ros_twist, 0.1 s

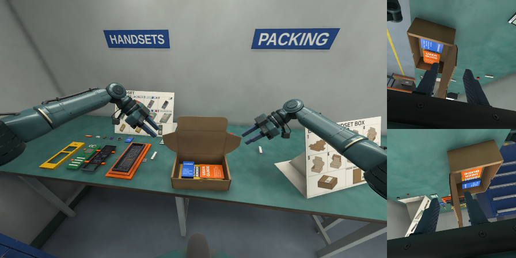R 582 -222 187, 1 71 -70, -100 1 -1, 44. L 578 186 220, 2 -57 -82, 100 4 0, 44. Base. Camera 118 3 552, 82 2 -57, 3 -100 0

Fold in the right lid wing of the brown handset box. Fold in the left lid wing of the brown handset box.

right_twist: {linear: {x: 0.000, y: 0.000, z: 0.000}, angular: {x: 0.00, y: 0.00, z: 0.00}}
right_gripper: {position: 0.044}
left_twist: {linear: {x: 0.007, y: 0.000, z: -0.008}, angular: {x: -0.05, y: 0.03, z: -0.07}}
left_gripper: {position: 0.044}
cmd_vel: {linear: {x: 0.000, y: 0.000}, angular: {z: 0.00}}
